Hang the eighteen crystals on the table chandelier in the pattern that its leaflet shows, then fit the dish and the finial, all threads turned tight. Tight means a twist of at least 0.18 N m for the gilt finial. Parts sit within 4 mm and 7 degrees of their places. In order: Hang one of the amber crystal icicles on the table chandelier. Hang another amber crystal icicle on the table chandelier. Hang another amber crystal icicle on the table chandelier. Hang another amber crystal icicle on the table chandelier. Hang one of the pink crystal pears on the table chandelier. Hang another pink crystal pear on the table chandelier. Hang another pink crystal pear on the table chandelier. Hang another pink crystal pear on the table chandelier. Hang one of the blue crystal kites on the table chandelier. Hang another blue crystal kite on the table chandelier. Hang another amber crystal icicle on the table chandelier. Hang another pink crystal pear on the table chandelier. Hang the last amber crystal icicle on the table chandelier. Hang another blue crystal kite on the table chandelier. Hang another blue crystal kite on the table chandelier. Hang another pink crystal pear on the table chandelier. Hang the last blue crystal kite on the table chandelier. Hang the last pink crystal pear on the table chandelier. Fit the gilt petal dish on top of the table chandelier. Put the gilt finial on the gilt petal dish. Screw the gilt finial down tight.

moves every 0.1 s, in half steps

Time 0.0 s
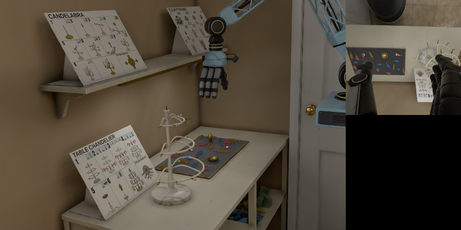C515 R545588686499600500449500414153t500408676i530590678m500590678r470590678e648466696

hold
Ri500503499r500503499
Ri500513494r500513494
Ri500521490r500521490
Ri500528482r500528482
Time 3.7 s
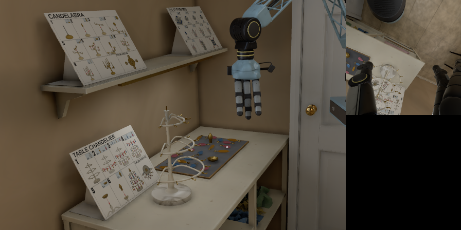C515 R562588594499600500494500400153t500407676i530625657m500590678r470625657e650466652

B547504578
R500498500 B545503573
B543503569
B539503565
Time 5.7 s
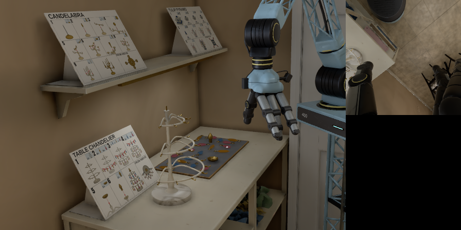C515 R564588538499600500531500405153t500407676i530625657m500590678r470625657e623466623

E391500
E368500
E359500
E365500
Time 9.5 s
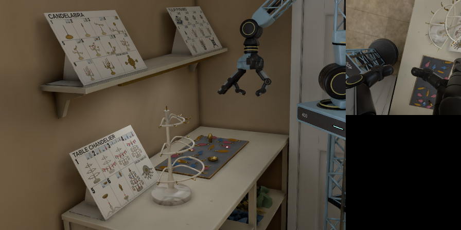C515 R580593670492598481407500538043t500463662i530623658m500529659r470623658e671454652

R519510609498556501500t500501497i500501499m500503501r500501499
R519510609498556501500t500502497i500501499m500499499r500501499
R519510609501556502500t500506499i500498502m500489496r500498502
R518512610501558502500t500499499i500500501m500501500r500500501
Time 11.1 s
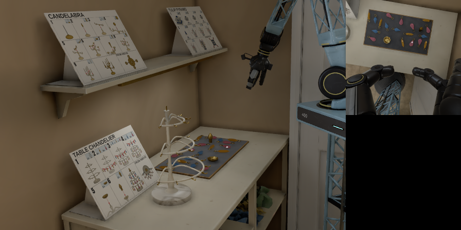C515 R598603759467593515542500591042t500466658i530625657m500531660r470625657e648457670

R510508560506530504500
R506502538504520503500
R502502521503512501500
R500502509503504501500
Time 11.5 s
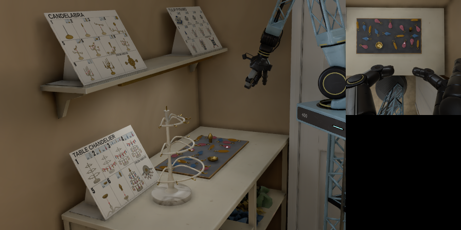C515 R599604766468593520553500585042t500466658i530625657m500531660r470625657e644458673

R498500501
hold
hold
R493512504498494496500t500503500m500498500
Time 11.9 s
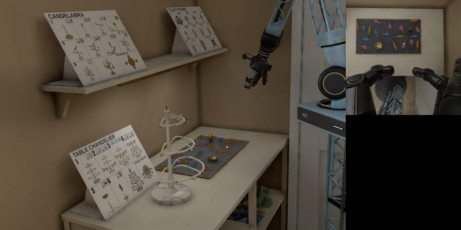C515 R599604766468592521553499585042t500466658i530625657m500531660r470625657e644458673

R482528509496484493500t500506500m500495500
R465552515496472488500
R453570522494462483500m500495500e417540571
R446580523495454480500t500503500m500496500e406552579
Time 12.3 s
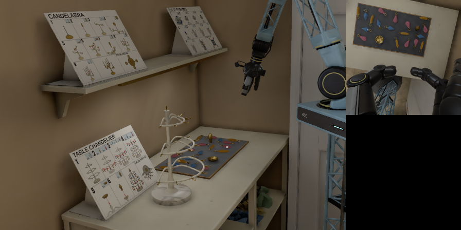C515 R592615770474596511533498594032t500472658i530625657m500526660r470625657e632464683

R446584525495452478500e403560574
R443586525498450479500t500498500m500499500e403566565
R441588525500448478500t500503498i500497503m500492497r500497503
R441588525503448479500t500501500i500500499m500499500r500500499
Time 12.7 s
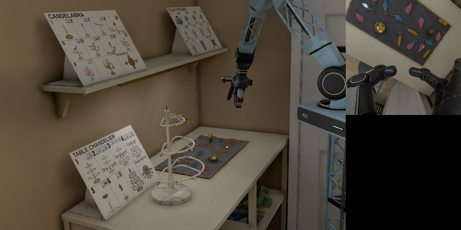C515 R580633775488599502496498600026t500473657i530624658m500522659r470624658e612477697

R441588525507448478500t500502499i500499500m500496499r500499500
R443588525510448479500t500501501i500501499m500503502r500501499
R444588526510448479500i500505496r500505496
R442590527512448480500i500505496r500505496
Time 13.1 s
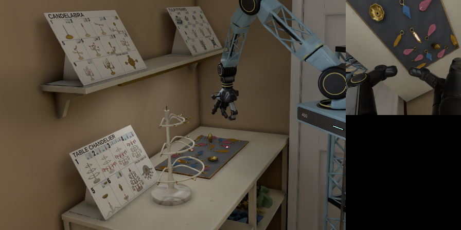C515 R569651781502600505459497591026t500474658i530623658m500523660r470623658e593493704

R442592527513446482500
R443590525516446483500
R446590525520446486500
R446590525520448487500
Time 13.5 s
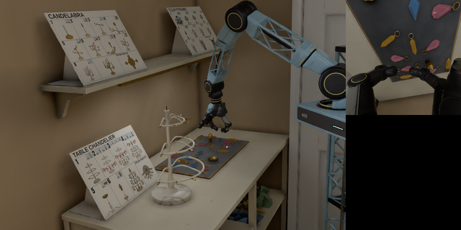C515 R557671786510598517427495569026t500474658i530623658m500523660r470623658e578511706

R447588524521448489500
R455574521521456492500
R466558517517466494500
R479536511513478498500
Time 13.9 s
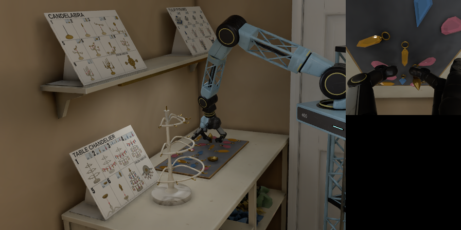C515 R548685791510594531411495544026t500474658i530623658m500523660r470623658e567526704

R488518506507486501500
R495506503
hold
hold
hold
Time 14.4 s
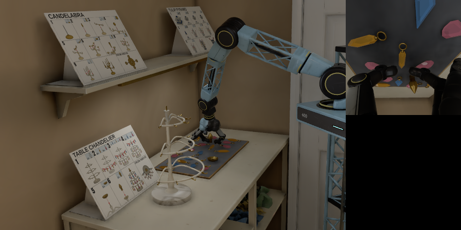C515 R547687791508594533409493541026t500474658i530623658m500523660r470623658e565529703

hold
R500504496502500499500
R500512491
R499520489500498500500
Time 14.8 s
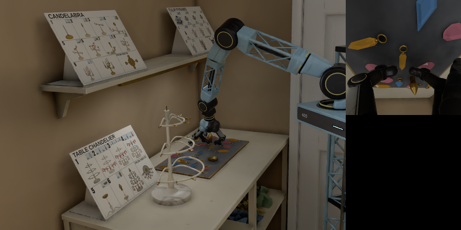C515 R547688790508594534409493540026t500474658i530623658m500523660r470623658e564530702

R501524493500498500500
R501524497
R499522498
R500514500
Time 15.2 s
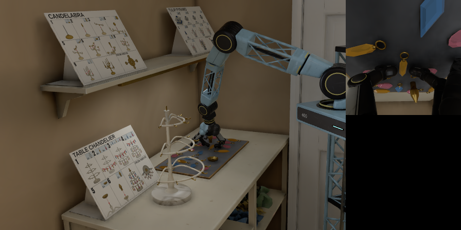C515 R547693789508594534408494540026t500474658i530623658m500523660r470623658e563533703

R503510501
R502506499
hold
hold
Rt500503501m500496500
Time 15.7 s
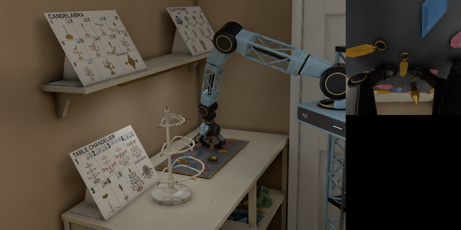C515 R547693789508594534408494540025t500475657i530623658m500523660r470623658e563534703

Rt500504501m500495500
Rt500504501m500495500
Rt500503501m500495500
Rt500503501m500495500
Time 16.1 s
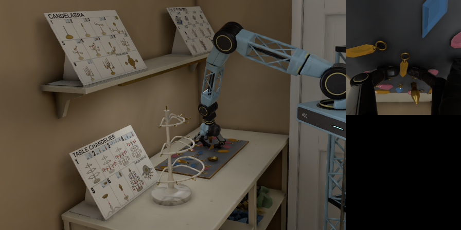C515 R547693789508594534408494540016t500479657i530623658m500518660r470623658e563534703

Rm500495500
Rt500503501m500495500
Rt500499500m500499499
Rt500501499i500500499m500496497r500500499
Ri500498502m500495497r500498502
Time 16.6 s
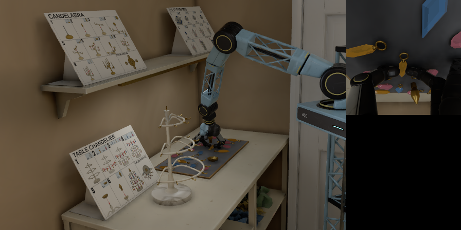C515 R547693789508594534408494540012t500479657i530622659m500514660r470622660e563534703

Rt500502500i500496503r500496503
R500504500i500496503r500497502
Rt500503500i500496503
Rr500501499
